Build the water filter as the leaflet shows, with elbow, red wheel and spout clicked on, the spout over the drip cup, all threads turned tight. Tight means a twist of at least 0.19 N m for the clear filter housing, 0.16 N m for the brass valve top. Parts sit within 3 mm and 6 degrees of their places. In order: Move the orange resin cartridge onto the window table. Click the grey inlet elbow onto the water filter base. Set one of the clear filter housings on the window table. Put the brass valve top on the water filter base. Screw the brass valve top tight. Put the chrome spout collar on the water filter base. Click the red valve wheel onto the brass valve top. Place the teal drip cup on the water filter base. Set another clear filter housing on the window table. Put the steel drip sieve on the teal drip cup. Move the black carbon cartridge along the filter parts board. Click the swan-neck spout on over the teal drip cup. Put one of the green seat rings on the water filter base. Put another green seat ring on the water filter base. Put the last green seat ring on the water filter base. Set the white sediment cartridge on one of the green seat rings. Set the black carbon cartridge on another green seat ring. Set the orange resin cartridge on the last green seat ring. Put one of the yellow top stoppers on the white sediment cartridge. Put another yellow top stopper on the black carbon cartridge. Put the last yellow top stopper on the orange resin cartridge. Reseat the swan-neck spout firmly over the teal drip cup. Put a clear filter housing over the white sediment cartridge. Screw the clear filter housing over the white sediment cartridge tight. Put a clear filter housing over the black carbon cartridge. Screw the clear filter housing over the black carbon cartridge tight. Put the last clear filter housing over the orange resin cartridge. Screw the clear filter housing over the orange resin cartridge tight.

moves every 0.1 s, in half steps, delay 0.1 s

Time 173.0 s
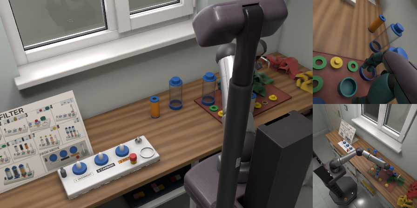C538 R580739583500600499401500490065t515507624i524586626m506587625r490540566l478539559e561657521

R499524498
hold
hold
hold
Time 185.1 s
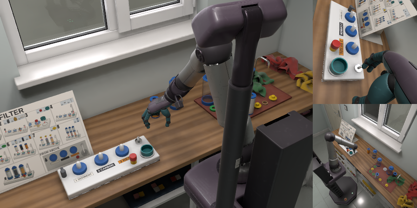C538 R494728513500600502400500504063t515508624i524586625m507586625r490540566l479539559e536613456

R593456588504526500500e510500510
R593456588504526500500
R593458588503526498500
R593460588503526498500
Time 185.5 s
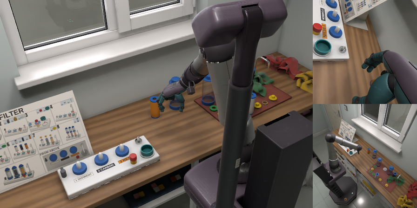C538 R509720529501600504402500519063t515508624i524586625m507586625r490540566l479539559e539612458

R593462588503526498500
R594464590503526498500e488514544
R594464590503526498500e486516549
R594466590503526498500e486520553
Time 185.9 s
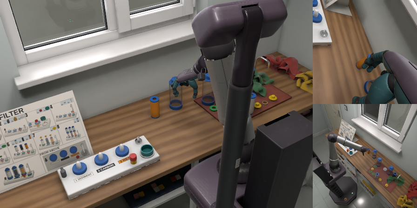C538 R525714545502600506406500534063t515508624i524586625m507586625r490540566l479539559e538614464

R594466590504526500500e491522558
R594468590505526497500e494526563
R594470590505526497500e498528565
R595472591505526497500e502530570
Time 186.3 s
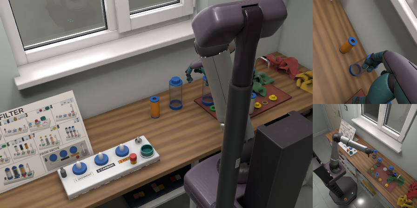C538 R540708561504600507413500549063t515508624i524586625m507586625r490540566l479539559e536618473

R595474591503526498500e507534574
R595474591503526498500e512538576
R594476590503526498500e519542574
R594478590505528497500e523544574
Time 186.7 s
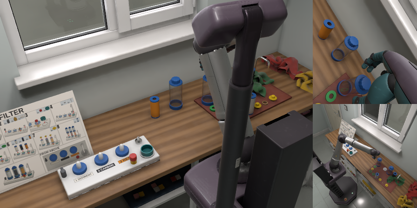C538 R556703577507599508421500561063t515508624i524586625m507586625r490540566l479539559e537623486

R595480591505528497500
R595482591504528495500
R593482592503526496500
R593484592503526496500e550562573
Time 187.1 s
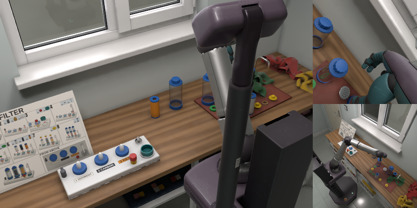C538 R573700593510599509432500574063t515508624i524586625m507586625r490540566l479539559e542631499

R591486589505526497500e555564570
R585490583505524497500e558564564
R575496573505522497500e557560553
R561506560503518496500
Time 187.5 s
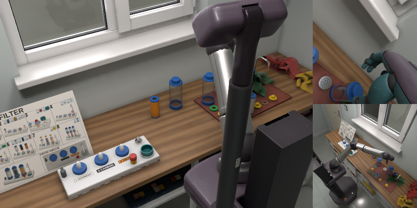C538 R588697609513599508444500583063t515508624i524586625m507586625r490540566l479539559e551642511

R545522544503514498500
R528540526502508499500
R516550512502504499500
R505546504
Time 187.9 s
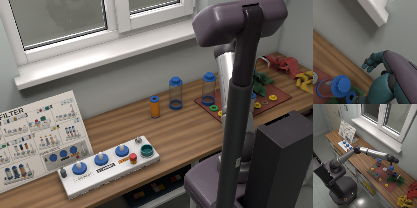C538 R597701618515599508452500588063t515508624i524586625m507586625r490540566l479539559e559650517

R502532499
R499516498
hold
hold
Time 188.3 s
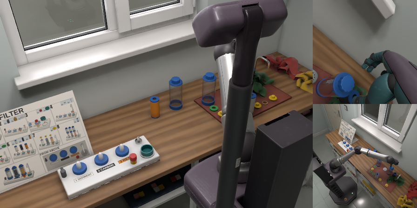C538 R598707619515599508453500588063t515508624i524586625m507586625r490540566l479539559e558652519

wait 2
R500498496
R500504496t501503500i500498500m500499500
R497516495t501508500i500496500m500496499r500501499l500500499
R495532496t500502500i500499500m500499500r500501500l500500501
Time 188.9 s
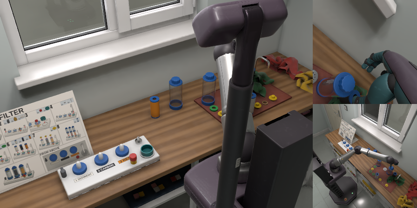C538 R598708619515599508453500588061t515509624i524585625m507585625r490540566l479539559e558652519

R495546496t500506500i500496500m500496500r500500499l500500499
R496552497t500499500i500499500m500499500r500500501l500500501e489516509
R498552497t500499500m500499500e490518510
R501544497i500501500e493518508
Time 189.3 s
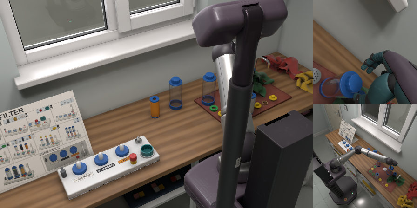C538 R597716619515599508453500588053t515513624i524581625m506582625r490540565l478539559e557653519

R501536497
R501524497
hold
hold
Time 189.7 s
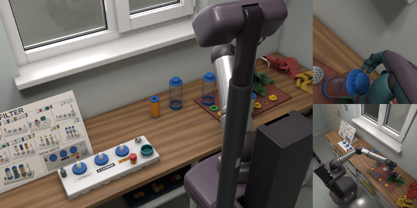C538 R597722619515599508453500588055t515512624i524582625m506582625r490540566l478539560e556656521

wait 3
R498498497
R495498496
hold
hold
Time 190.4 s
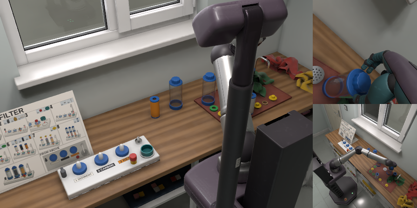C538 R597722619515599508453500588055t515512624i524582625m506582625r490540566l478539560e556656521

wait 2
Rt500505500i500495500m500495500
hold
Rt500505500i500495500m500495500
Rt500504500i500495500m500495500
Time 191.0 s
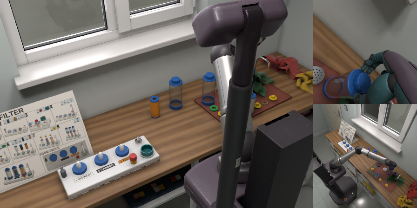C538 R597722619515599508453500588049t515515624i524579625m506578625r490540566l478539560e556656521

Rt500504500i500495500m500495500
Rt500504500i500495500m500495500
Rt500504500i499500500m500495500
R501498497t500499500m500495500
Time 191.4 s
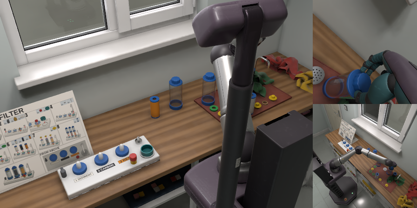C538 R597722619515599508453500588040t515519625i524574626m506573625r490540566l478539560e556656521

Rt500502500i500498500m500499500
Rt500506499i500496500m500498499r500500499l501500499
Rt501512498i500494499m500497498r500500497l501500497
Rt501513498i499493499m500495498
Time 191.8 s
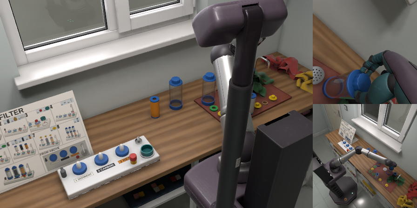C538 R597722619515599508453500588038t515519625i524574626m506571625r490540565l479539559e556656521

Ri499492499m500494499r500500497
Rr500500497l501500498
Rl501500498
Rr500500497l500500498
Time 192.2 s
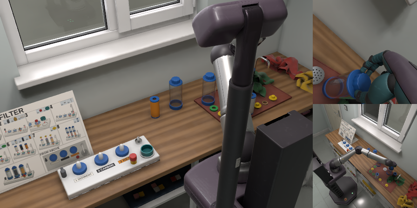C538 R597722619515599508452500588037t515520624i524574626m507571626r490540562l479539556e556656521

Rr500500497l500500498
Rt500513498m499492498l500500498
Rr500501497l500501498
hold
R498488497
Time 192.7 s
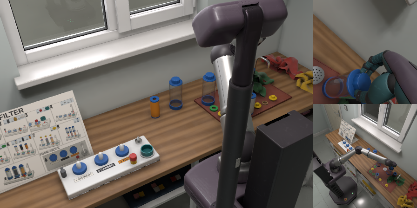C538 R597722619515599508453500588035t516521625i523570626m506571626r490540558l479540553e556656520

R495470496i500495499m500492497r500501499l500501499
R489444492
R478418489502496499500
R462398482502492499500r499501499l500501499
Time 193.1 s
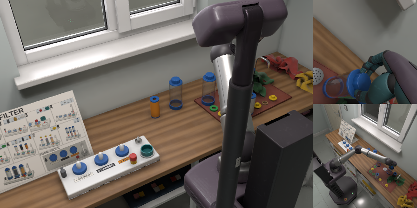C538 R596717618515599508452500588034t516521625i523570625m506571626r490541557l478541552e556654520

R445390476500490500500e471454468
R435388470500488500500e464452465
R427392468500486500500e465452462
R424392467500484500500e469452460
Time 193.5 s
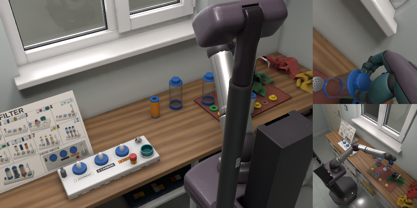C538 R587699615515598509447500585034t516521625i524570625m506571625r490542556l478542551e551646514

R423394465500484500500e470456459
R418400464498484501500
R411410460498484501500
R400428457500482500500
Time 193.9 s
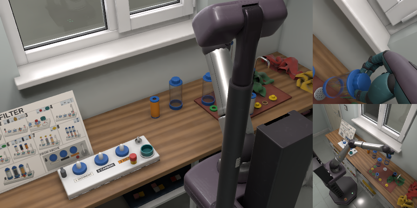C538 R573681609514598511439500579034t516521625i524570625m506571625r490542556l478542551e546638507

R390452451500478500500
R382474449500476500500e448468444
R378488447498476501500e448472444
R378494447498476501500e451476445
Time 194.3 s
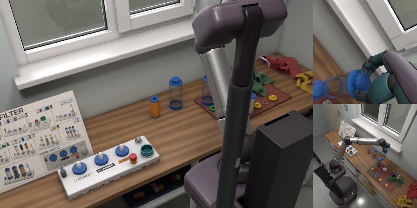C538 R554674601513598513430500571034t516521625i524570625m506571625r490542556l478542551e539631497

R378496447500476500500e457476444
R378498447500476500500e463480445
R379498448500476500500e466482448
R378498447498476501500e470484450
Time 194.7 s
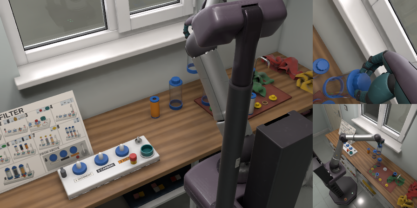C538 R530673591511598514419500559034t516521625i524570625m506571625r490542556l478542551e529626485

R379498448500476500500e472486454
R379500448500476500500e474490457
R379506448500476500500e474494462
R381518447498476501500e473498465
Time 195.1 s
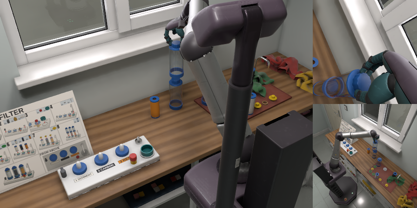C538 R509674582509598516412501547034t516521625i524570625m506571625r490542556l478542551e525623477

R385530450498476501500t499513497r500501500e473500469
R389542450499478503500e472504474
R391552453501478502500
R394560454500478500500
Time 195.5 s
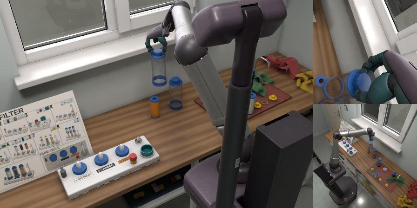C538 R489681574506599516406500534034t515521625i524570625m506571626r490543556l478542551e520624472

R397564455500478500500
R402572456500480500500
R414582461501482502500e464522497
R429594467501486502500
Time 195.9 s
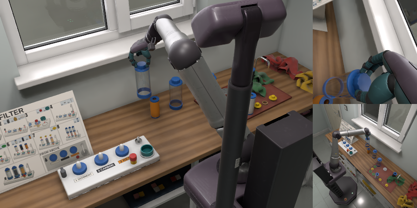C538 R474691567505598517403501524034t515521625i524570625m506571626r490543556l478542551e516625470

R447602475500490500500
R462598482500492500500
R475588489
R486570492
